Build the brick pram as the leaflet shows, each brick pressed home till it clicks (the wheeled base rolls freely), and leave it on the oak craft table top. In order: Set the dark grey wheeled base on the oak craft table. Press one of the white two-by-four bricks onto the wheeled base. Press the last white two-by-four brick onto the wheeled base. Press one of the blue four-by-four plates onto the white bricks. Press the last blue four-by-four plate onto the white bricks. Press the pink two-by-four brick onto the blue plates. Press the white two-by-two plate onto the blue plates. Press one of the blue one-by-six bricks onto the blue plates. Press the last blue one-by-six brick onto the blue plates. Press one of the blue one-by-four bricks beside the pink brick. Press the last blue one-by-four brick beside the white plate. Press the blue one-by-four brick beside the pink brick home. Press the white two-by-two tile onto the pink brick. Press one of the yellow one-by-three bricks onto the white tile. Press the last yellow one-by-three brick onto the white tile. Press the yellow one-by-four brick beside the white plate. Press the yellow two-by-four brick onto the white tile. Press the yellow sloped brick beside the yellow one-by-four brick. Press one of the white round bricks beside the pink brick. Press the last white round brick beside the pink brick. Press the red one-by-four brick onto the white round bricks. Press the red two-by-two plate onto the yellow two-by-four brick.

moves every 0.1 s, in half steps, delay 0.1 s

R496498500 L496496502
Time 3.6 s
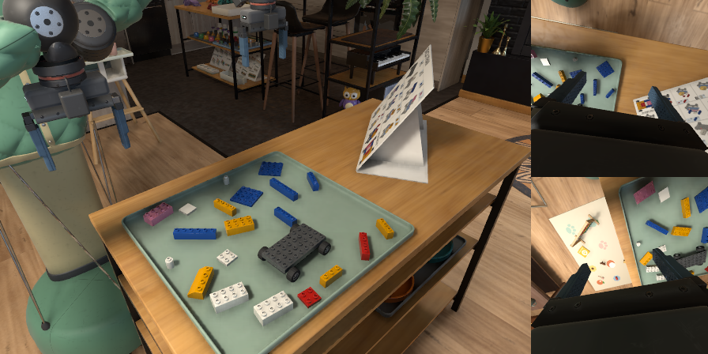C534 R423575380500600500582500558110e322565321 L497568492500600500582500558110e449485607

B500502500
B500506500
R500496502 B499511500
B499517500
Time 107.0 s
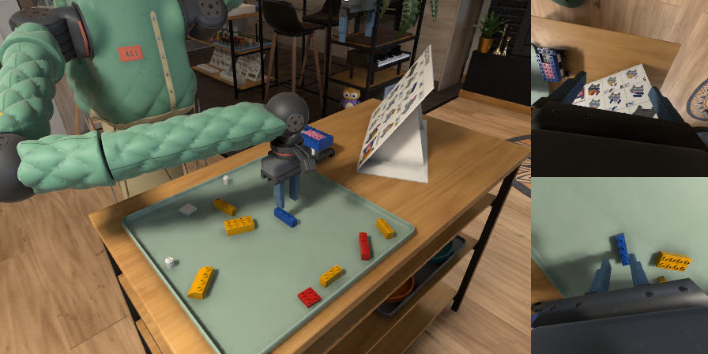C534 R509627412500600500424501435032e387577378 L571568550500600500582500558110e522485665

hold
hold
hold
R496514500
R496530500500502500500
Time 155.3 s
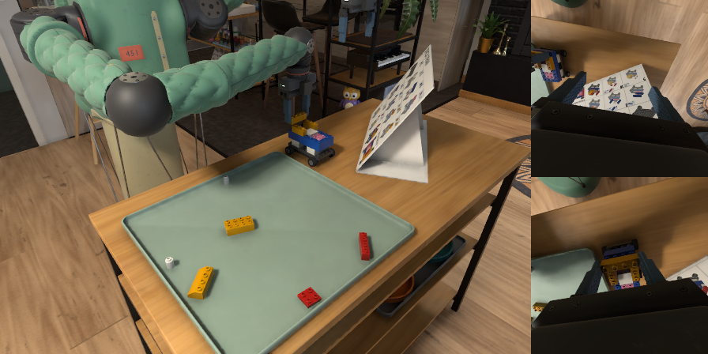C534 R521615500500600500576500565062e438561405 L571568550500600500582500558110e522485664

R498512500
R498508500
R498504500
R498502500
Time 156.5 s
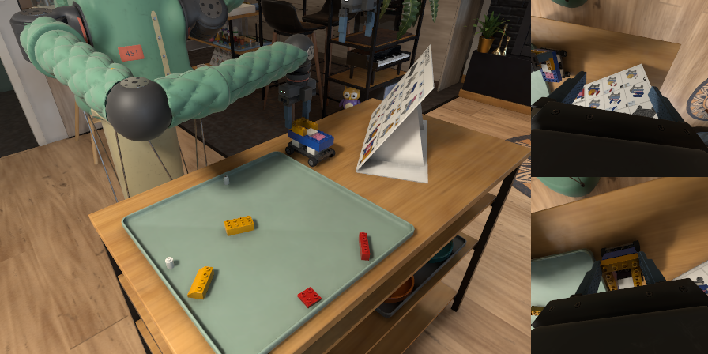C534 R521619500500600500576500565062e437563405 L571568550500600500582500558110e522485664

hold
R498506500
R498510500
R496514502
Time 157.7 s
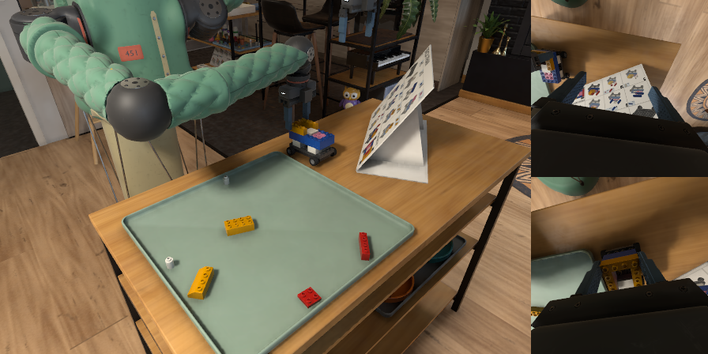C534 R521620500501600499576500565063e438564405 L571568550500600500582500558110e523486664

hold
hold
hold
hold
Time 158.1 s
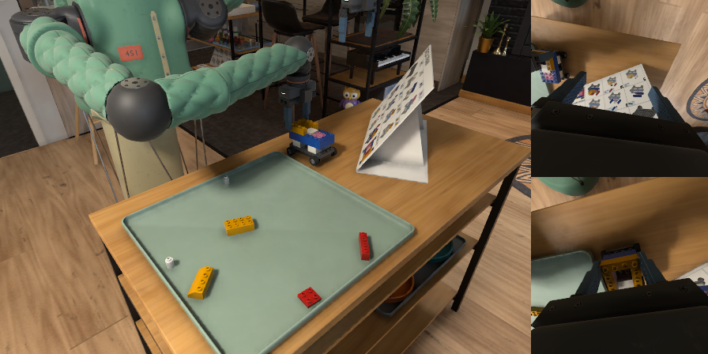C534 R521620500501600499576500565063e438564405 L571568550500600500582500558110e523485664

hold
hold
hold
hold
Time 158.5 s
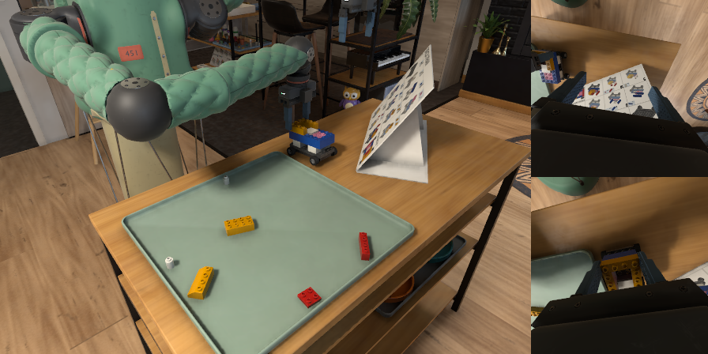C534 R521620500501600499576500565063e438564405 L571568550500600500582500558110e523485664

hold
hold
hold
R496502502
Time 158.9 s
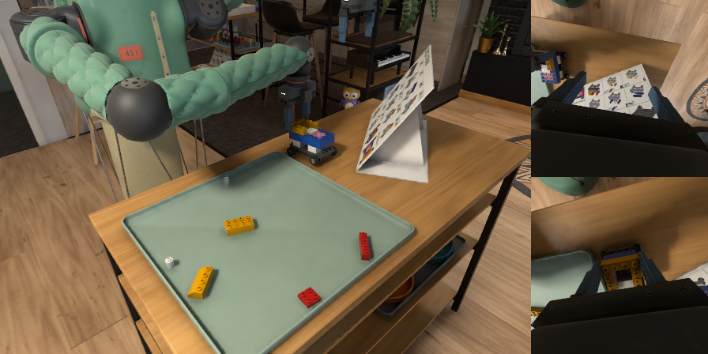C534 R521620500501600499576500565062e438564405 L571568550500600500582500558110e523485664

R496496502502500502514
R496494500502500500509
R496494500500500500500
hold
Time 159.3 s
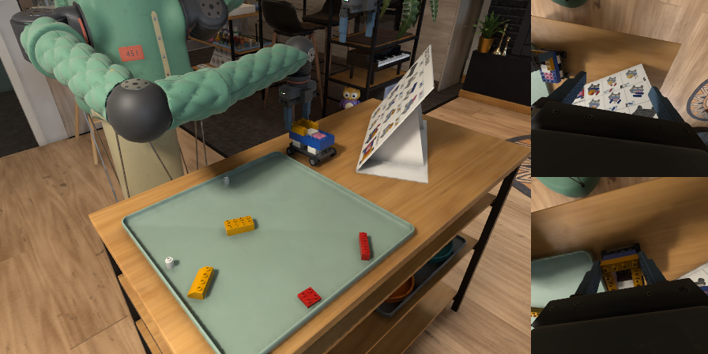C534 R521620500500600500576500565072e437564405 L571568550500600500582500558110e522485664

R498492502
R498476502
R496456496
R483454468500504500500
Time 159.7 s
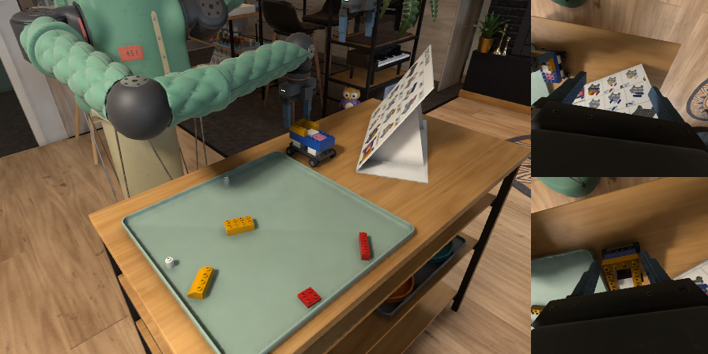C534 R521616500500600500576500565071e438563405 L571568550500600500582500558110e522485664

R469464436500508500503
R461484415500512500500
R458500407500512500500e429512446
R458510403500512500500
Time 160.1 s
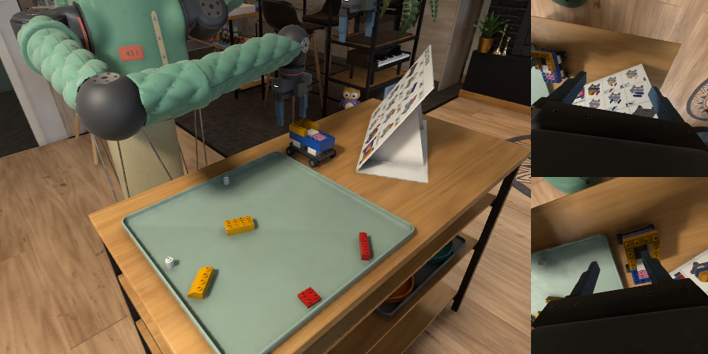C534 R515611486500600500580500560074e429559397 L571568550500600500582500558110e522485664

R458512403500512500500
R460514407500512500500
R458516407500510500504
R458516407500510500500
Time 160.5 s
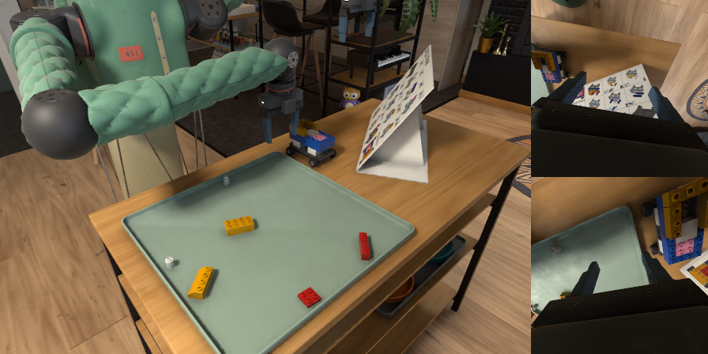C534 R507614466500600500585499553079e411561386 L571568550500600500582500558110e522486664

R456518403500512500500
R458518407500512502500
R460516407498510502500
R459514409498510500500
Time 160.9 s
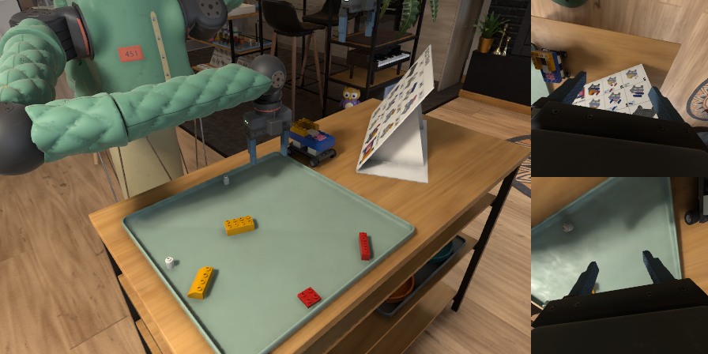C534 R498618445500600500589500546078e393563378 L571568550500600500582500558110e522486664

R458514407500512500500
R458516405500512500500
R460516407500512500500
R459516411498510500500
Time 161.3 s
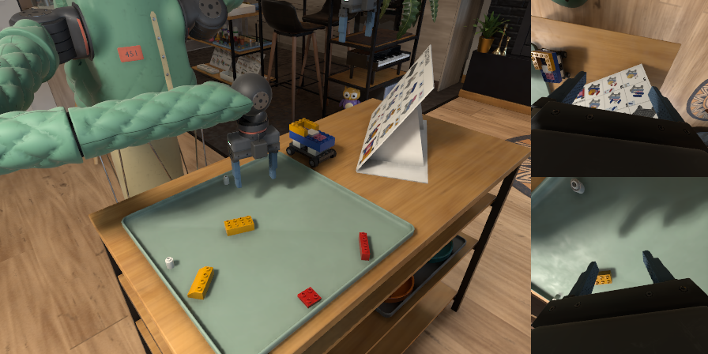C534 R490622425500600500592500539078e377564373 L571568550500600500582500558110e522486665

R461516415498510500500
R467516430500508500500
R476516445500508500500
R484514464
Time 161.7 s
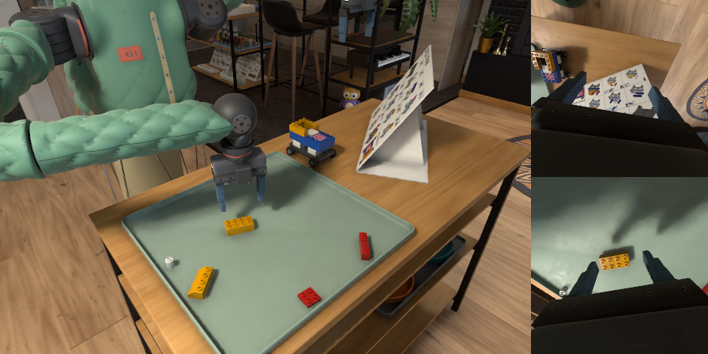C534 R483626409500600500595500532078e363565370 L571568550500600500582500558110e522486665

R488512479500504500500
R493506491
R496502498
hold
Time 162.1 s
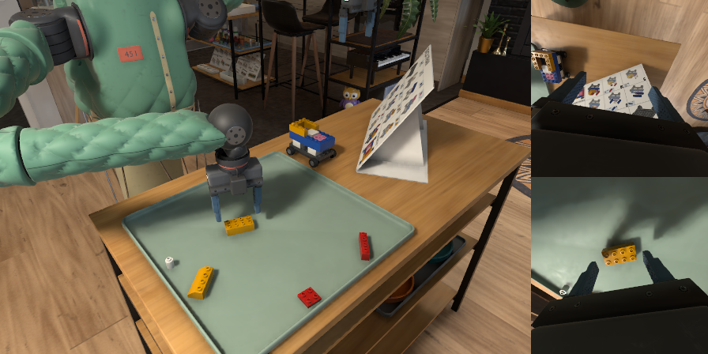C534 R481629404500600500595500530078e359567370 L571568550500600500582500558110e522486665

hold
R498516500
R498536500
R498540500
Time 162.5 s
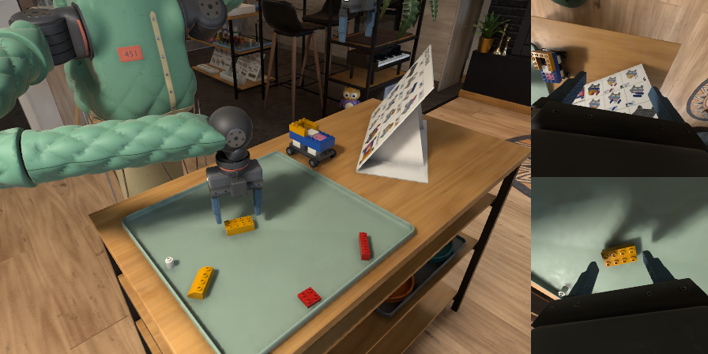C534 R481631404500600500595500530078e359567370 L571568550500600500582500558110e522486664

R498528500
R498512500
hold
hold
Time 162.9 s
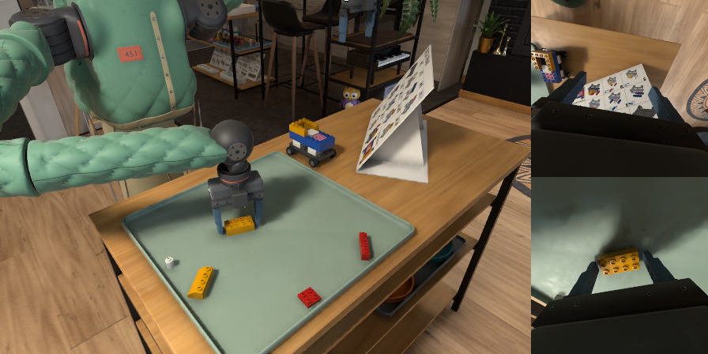C534 R481637404500600500595500530078e359571371 L571568550500600500582500558110e522486664

R498498502498500500460
R498498500500500500460
R498498500500500500460
R498496500500500498490
R498492502500500498490
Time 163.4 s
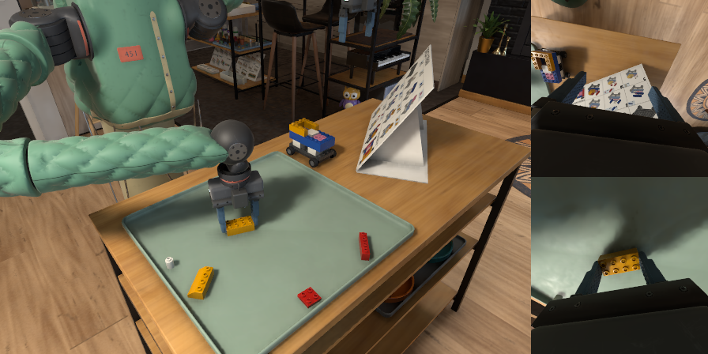C534 R481637404500600500595500530063e360571371 L571568550500600500582500558110e522486664

R499476506500500500490
R506456517500498500500
R521450545500492500500
R536454574500488500500
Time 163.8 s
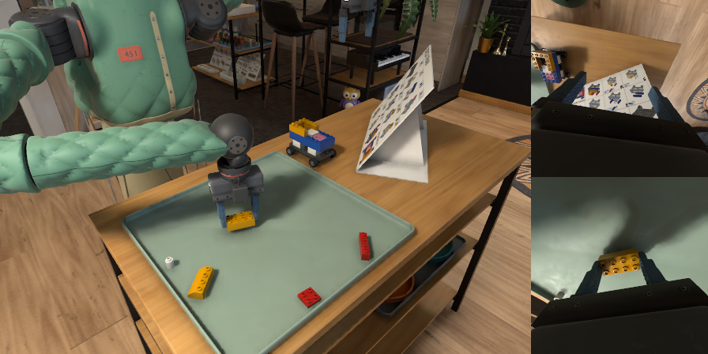C534 R482633405500600500595500530062e360569371 L571568550500600500582500558110e522486665

R545464589500488500500e583488513
R547468591500488500500e585486515
R546470593500488500500
R546472593500488500500
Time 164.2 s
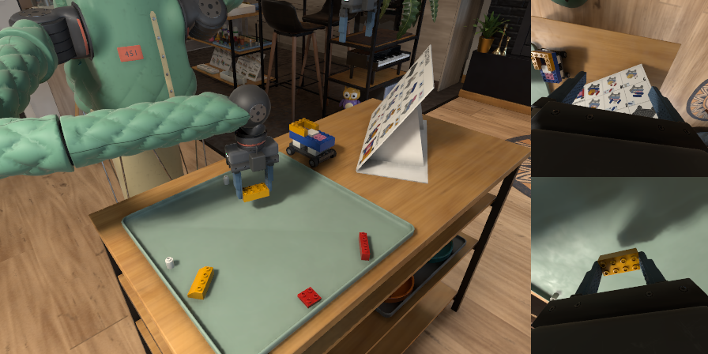C534 R491625423500600500592500538062e375565373 L571568550500600500582500558110e522486664

R548472596502488498500
R547472591502488498500
R547470591500488500500
R548470594500488500500
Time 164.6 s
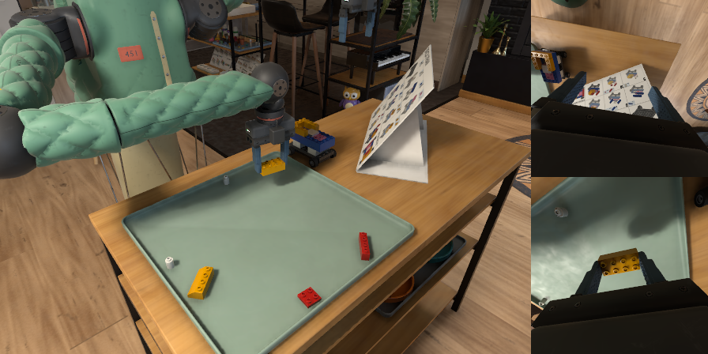C534 R501619443500600500589500547062e393564378 L571568550500600500582500558110e522486664

R548470596500488500500
R546472595500488498500
R546472595500488498500
R548474596500488498500
